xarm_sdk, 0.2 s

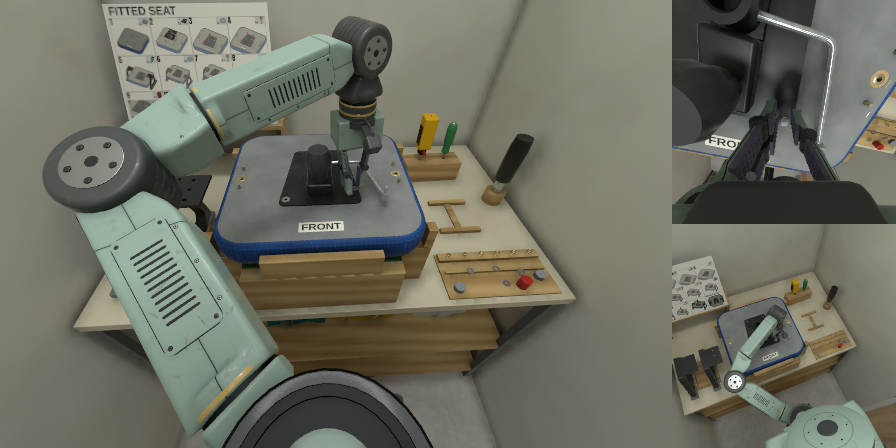R 695 -74 966, 0 0 -100, 24 -97 0, 17. Base. Head -4 47. Camera 235 -6 1328, 68 -5 -73, -7 -100 0
arm.set_servo_cartesian([695.5, -74.3, 965.8, 180.0, 0.1, 14.2])
arm.set_gripper_position(120)
base.move(0.0, 0.0, 0.0)
head.move(-4.0, 47.0)

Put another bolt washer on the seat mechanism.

arm.set_servo_cartesian([691.3, -76.0, 952.8, 179.9, 0.2, 14.2])
arm.set_gripper_position(101)
base.move(0.0, -0.1, 0.0)
